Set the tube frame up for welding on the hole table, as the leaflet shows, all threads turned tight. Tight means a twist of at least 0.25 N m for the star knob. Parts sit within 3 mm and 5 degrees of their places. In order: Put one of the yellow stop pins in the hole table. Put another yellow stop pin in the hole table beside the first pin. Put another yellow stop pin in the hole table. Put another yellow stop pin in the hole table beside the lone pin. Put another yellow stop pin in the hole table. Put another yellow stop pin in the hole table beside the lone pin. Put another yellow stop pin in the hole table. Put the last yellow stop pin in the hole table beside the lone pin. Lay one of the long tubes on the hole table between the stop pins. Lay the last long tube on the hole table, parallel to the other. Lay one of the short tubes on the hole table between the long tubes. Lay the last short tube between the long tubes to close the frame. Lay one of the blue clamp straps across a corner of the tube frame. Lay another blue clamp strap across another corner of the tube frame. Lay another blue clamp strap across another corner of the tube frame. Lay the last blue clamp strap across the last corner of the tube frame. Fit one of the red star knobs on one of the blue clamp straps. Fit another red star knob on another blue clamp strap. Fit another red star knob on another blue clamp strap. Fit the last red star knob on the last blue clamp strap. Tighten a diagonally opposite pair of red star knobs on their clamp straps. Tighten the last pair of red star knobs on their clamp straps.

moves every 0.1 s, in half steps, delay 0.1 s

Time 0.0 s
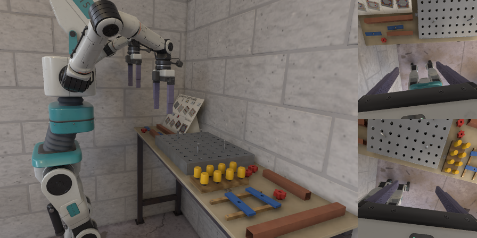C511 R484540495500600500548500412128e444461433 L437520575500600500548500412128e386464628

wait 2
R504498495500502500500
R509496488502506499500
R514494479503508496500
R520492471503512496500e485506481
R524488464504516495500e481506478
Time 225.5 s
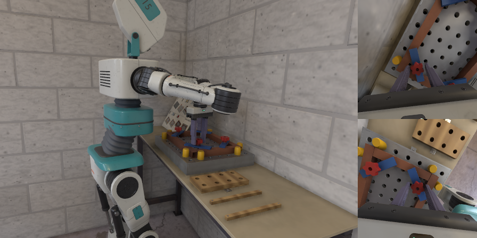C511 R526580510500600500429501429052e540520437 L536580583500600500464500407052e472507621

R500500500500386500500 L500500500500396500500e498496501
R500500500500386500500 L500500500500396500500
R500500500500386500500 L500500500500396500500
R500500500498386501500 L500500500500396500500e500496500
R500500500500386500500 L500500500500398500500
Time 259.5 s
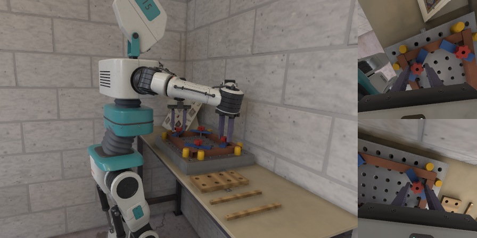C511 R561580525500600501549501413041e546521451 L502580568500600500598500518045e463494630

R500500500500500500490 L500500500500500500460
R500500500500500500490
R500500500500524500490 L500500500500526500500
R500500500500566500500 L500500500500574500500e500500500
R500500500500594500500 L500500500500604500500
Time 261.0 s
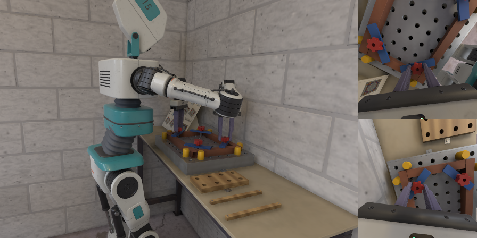C511 R561580525501600500400501503040e546525452 L502580568500600500443500418040e463498631

R500500500501602502500e500500500 L500500500500614500500
R500500500501602502500 L500500500500614500500
R500500500500602500500 L500500500500614500500
R500500500500604500500 L501500502500614500500e500504500
R500500500500604500500 L501500502500614500500
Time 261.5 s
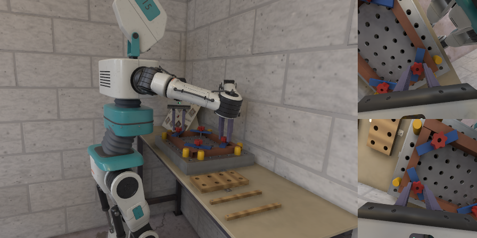C511 R560580525500600499447501585040e546526453 L502580568500600500401500513040e463500631

R502500499500602500500 L501500502500614500500
R502500499500602500500 L501500502500614500500e500502500
R502500499500602500500 L501500502500614500500
R502500499500602500500 L501500502500614500500
R502500499500602500500 L501500502500614500500e500502500
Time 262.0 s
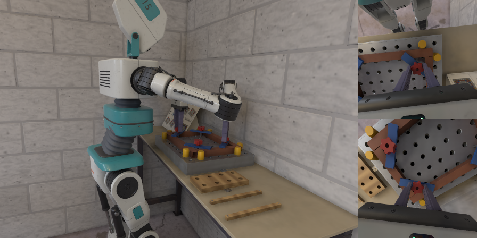C511 R560580525500600499542501591040e545528453 L502580568500600500467500594040e463501631

R502500499500602500500 L500500500500614500500
R502500499500602500500 L500500500500614500500
R500500500500602500500 L500500500500614500500e500500500
R500500500500580500500 L500500500500588500500
R500500500500538500500 L500500500500542500500
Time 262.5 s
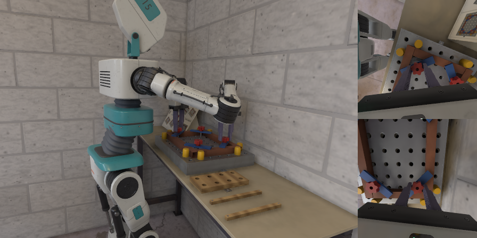C511 R560580525499600500598501517040e545531454 L502580568500600500567500574040e463502631

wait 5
R500502500
hold
hold
R500502500500500500512 L502500499500500500512
hold
hold
hold
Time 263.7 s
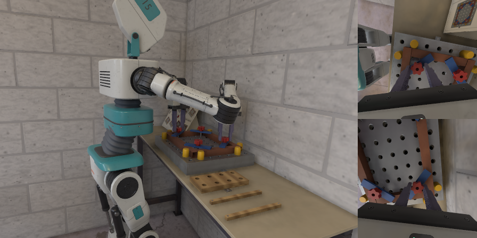C511 R560580525499600500600501508040e545531454 L502580568500600500574500567048e463502631

hold
hold
R500500500500476500500 L498500501500474500500
R500500500500434500500 L498500501500428500500
R500498500502406499500 L500500500500396500500e500496500
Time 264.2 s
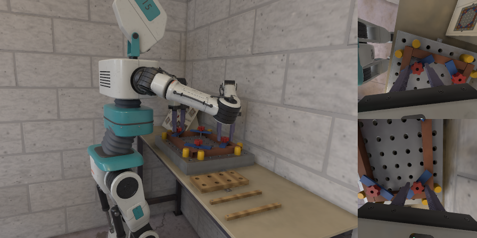C511 R560580525499600500597501523052e545531454 L502580568500600500562500578052e463502631

R500500500502398499500 L500500500500386500500
R502500499500398500500 L500500500500386500500e501492497
R502500499500398500500 L500500500500386500500
R500500500500398500500 L500500500500386500500
R500500500500398500500 L500500500500386500500
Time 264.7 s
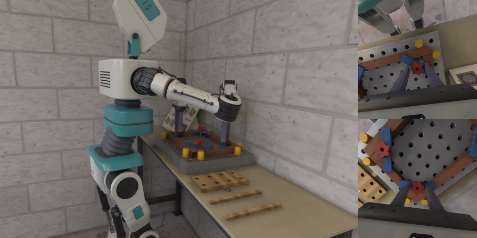C511 R561580525500600500535500594052e545529453 L502580568500600500460500591052e463501631

R500500500502398499500 L500500500500386500500e503494496
R500500500502398499500 L500500500500386500500
R499500498500398500500 L500500500500386500500e501490497
R500500500500398500500 L500500500501386502500
R501498502500398500500 L500500500501388502500
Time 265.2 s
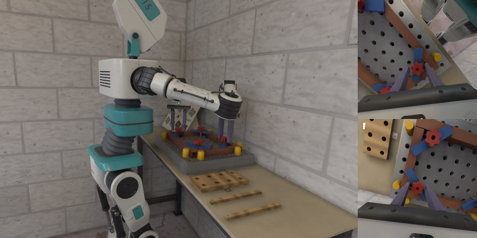C511 R560580525500600500441500581052e545527453 L502580568500600500400500505052e463500631

R500500500500398500500 L500500500500386500500
R500500500500398500500 L500500500500386500500e498490501
R500500500500398500500 L500500500500386500500
R500500500500398500500 L500500500500386500500
R500500500500398500500 L500500500500386500500
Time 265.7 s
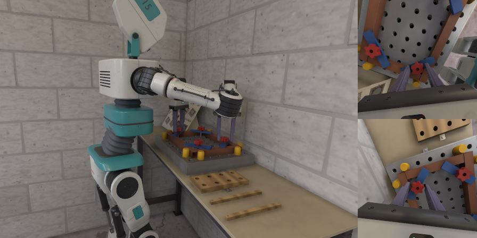C511 R561580525500600500400500495052e546525452 L502580568500600500450500413052e463498631

R500500500500400500500 L500500500500386500500e501490497
R500500500500400500500 L500500500500386500500
R500500500500398500500 L500500500500386500500
R500500500500398500500 L500500500500386500500e501492497
R500500500500398500500 L500500500500388500500
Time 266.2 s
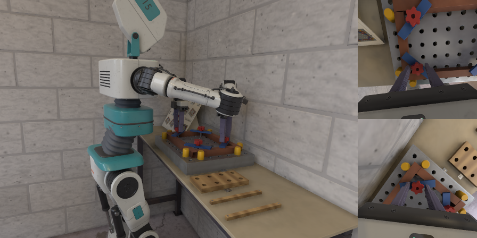C511 R561580525500600500440500420052e546524452 L502580568500600500545500411052e463497630

R500500500500398500500 L500500500500388500500
R500500500500398500500 L500500500500386500500e499488498
R500500500500398500500 L500500500500386500500
R500500500500422500460 L500500500500412500460
R500500500500464500460 L500500500500458500460
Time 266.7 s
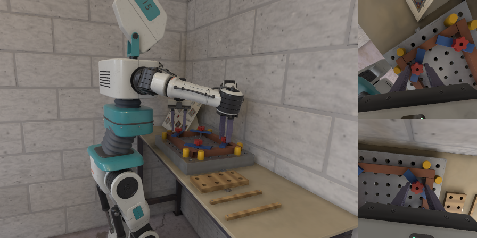C511 R561580525500600501534501406052e546522451 L502580568500600500600500500052e463494629

R500500500500490500460 L500500500499490498460
hold
R500500500498502501460 L500500500500502500460
hold
R500500500500524500500 L500500500500526500500
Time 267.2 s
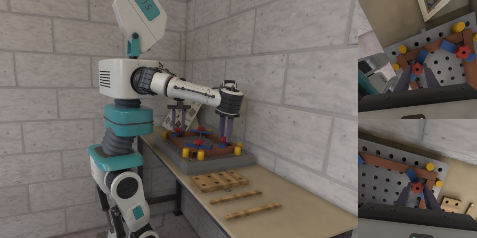C511 R560580525499600500549501413040e546522451 L502580568500600500598500518040e463494630

R500500500499566498500e500496500 L500500500500572500500e500502500
R500500500500592500500 L500500500500604500500
R500500500500600500500 L500500500500614500500
R500500500500602500500 L500500500500614500500e499508503
R500500500500602500500 L500500500500614500500
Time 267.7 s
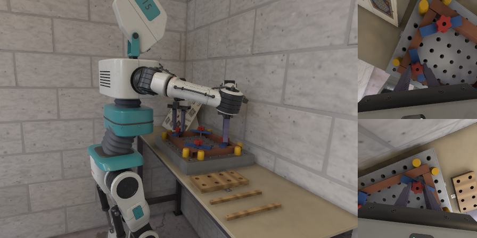C511 R560580525500600501479501402040e546522451 L502580568500600500581500441040e463496630

R500500500500602500500 L500500500500614500500
R500500500500602500500 L500500500500614500500e502506499
R500500500500602500500 L500500500500614500500
R500500500500602500500 L500500500500614500500
R500500500500602500500 L500500500500614500500e500502500
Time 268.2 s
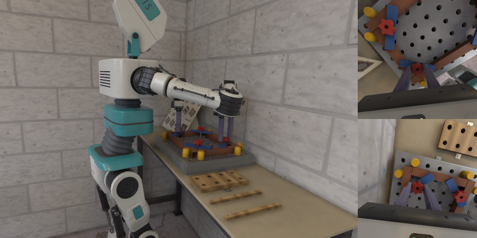C511 R561580525501600500407501464040e546524452 L502580568500600500484500401040e463498631

R500500500500602500500 L500500500500614500500
R500500500500602500500 L500500500500614500500
R500500500501602502500 L500500500500614500500e502506499
R500500500501602502500 L500500500500614500500
R500500500500602500500 L500500500500614500500
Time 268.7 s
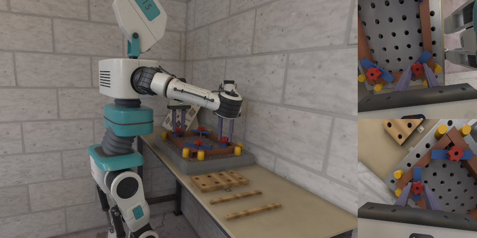C511 R561580525501600500418501558040e546526452 L502580568500600500405500470040e463499631

R500500500500604500500 L501500502500614500500e500504500
R500500500501604502500 L501500502500614500500
R500500500500602500500 L501500502500614500500e500502500
R500500500500602500500 L501500502500614500500
R500500500500602500500e500502500 L501500502500614500500
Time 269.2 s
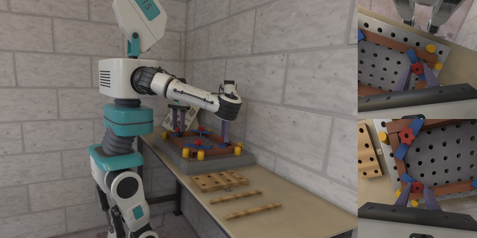C511 R560580525500600499504501600040e545528453 L502580568500600500430500571040e463501631

R500500500500602500500 L501500502500614500500
R500500500500602500500 L501500502500614500500e500502500
R500500500500602500500 L500500500500614500500
R500500500500602500500 L500500500500614500500e500498500
R500500500500602500500 L502500499500614500500
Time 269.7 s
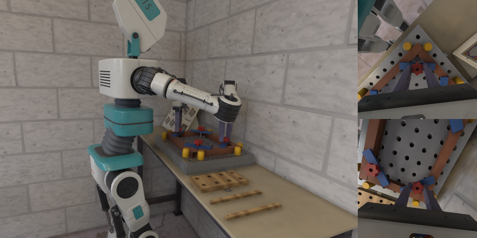C511 R560580525500600500585501552040e545530454 L502580568500600500532500595040e463502631

R500500500500578500500 L502500499500588500500
R500500500500536500500 L500500500500542500500
hold
hold
R500500500500500500511 L500500500500500500512
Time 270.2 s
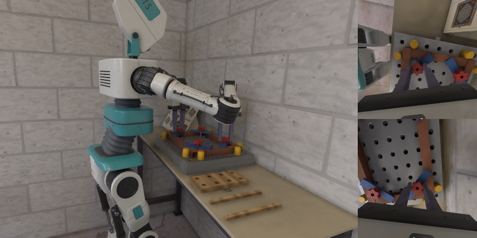C511 R560581525499600500600501509040e544531454 L502580568500600500575500567040e463502632

hold
hold
hold
hold
hold
R500500500500492500500 L500500500500492500500
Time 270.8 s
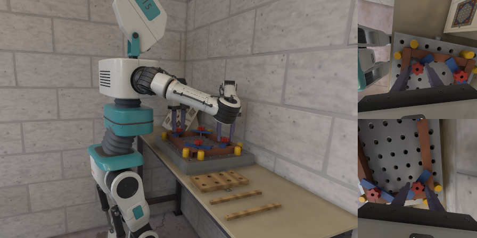C511 R560581525499600500600501509051e544531454 L502580568500600500575500567052e463503632

R500500500500454500500 L500500500500450500500
R500500500500416500500 L500500500500406500500e501492497
R500500500500398500500 L500500500500388500500
R500498500500394500500 L500498500500386500500
R500498500502394499500 L500500500500386500500
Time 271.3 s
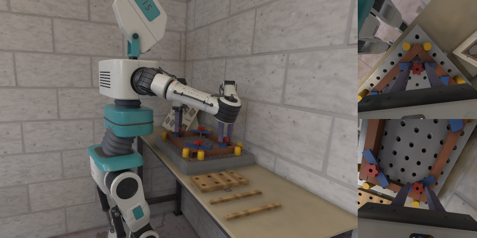C511 R560581525499600499580501560051e545530454 L502580568500600500524500597052e463502631

R499500498500396500500 L500502500500384500500e500492500
R502500499500396500500 L500500500500384500500
R502500499500394500500 L500500500500386500500
R500500500500394500500 L500500500500386500500
R498500501500394500500 L500500500500384500500e501490497
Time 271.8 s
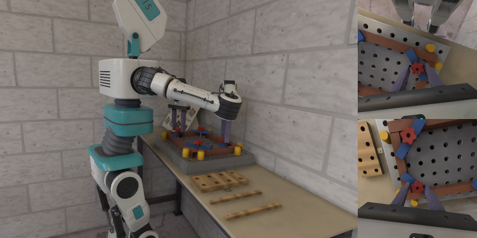C511 R561580525500600499481501598051e545528453 L502580568500600500417500556052e463501631

R500500500500396500500 L500500500500384500500
R500500500502396499500 L500500500500386500500
R500500500500394500500 L500500500500386500500
R500500500500394500500 L500500500501384502500e503490496
R500500500501394502500 L500498500500384500500
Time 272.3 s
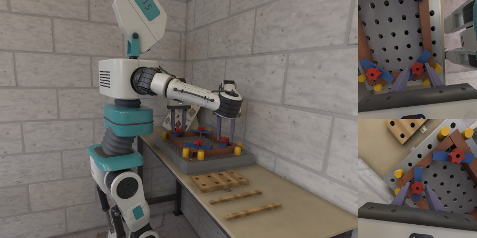C511 R560580525501600500406501535051e546526452 L502580568500600500413500450052e463500631

R500500500500394500500 L500500500500386500500
R500500500500396500500 L500500500498386501500
R500500500500396500500 L500500500498384501500e501492497
R500500500500394500500 L500500500500384500500
R500500500500394500500 L500500500500386500500
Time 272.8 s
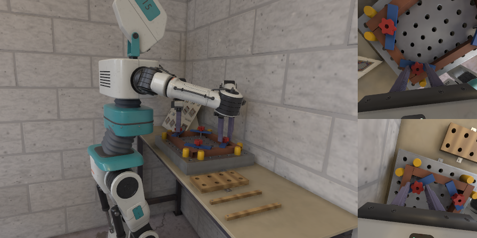C511 R561580525500600500421500439051e546524452 L502580568500600500507500400052e463498631

R500500500500394500500 L500500500500386500500e501492497
R500500500500396500500 L500500500500384500500
R500500500500396500500 L500500500500384500500
R500500500500394500500 L500500500500386500500e501490497
R500500500500394500500 L500500500500386500500
